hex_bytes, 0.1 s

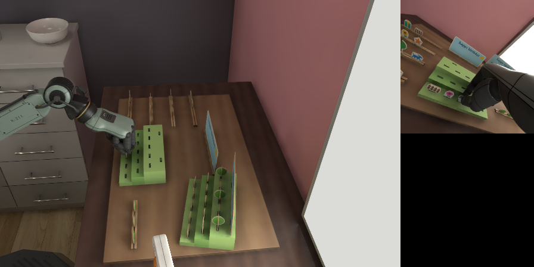R -206 738 830, 13 99 2, 99 -13 -7, 0, tips 20 47 148, 23 62 150, 8 54 76, -14 52 67. Base. Camera 797, 2 63 78, 100 -3 0

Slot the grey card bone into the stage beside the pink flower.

800800800800800800FFF800800800800800800800800800800800800800800800
